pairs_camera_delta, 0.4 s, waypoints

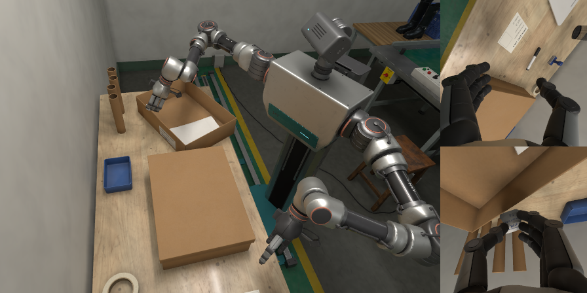R -323 -197 1315, -52 62 60, 9 73 -67, 17, tips 0 -18 145, 23 14 146, 0 16 147, -23 15 146. L 153 321 841, -43 82 38, -52 12 -85, 82, tips 0 51 145, 23 -49 147, 0 -49 147, -23 -49 147. Base. Camera 1022, 9 -68 -73

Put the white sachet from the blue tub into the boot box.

R: position x=+25 y=-32 z=+72 rotation rx=+0.5 ry=+1.8 rz=-1.1 grip=-3 thumb thumb_x=+0 thumb_y=+1 thumb_z=+0 index index_x=+0 index_y=+0 index_z=+0 middle middle_x=+0 middle_y=-2 middle_z=-1 ring ring_x=+0 ring_y=+0 ring_z=+0 | L: position x=+0 y=+0 z=+0 rotation rx=+0.0 ry=+0.0 rz=-0.1 grip=-1 thumb thumb_x=+0 thumb_y=+0 thumb_z=+0 index index_x=+0 index_y=+0 index_z=+0 middle middle_x=+0 middle_y=+0 middle_z=+0 ring ring_x=+0 ring_y=-1 ring_z=+0 | base forward=+0 left=+0 turn_left=+0.0
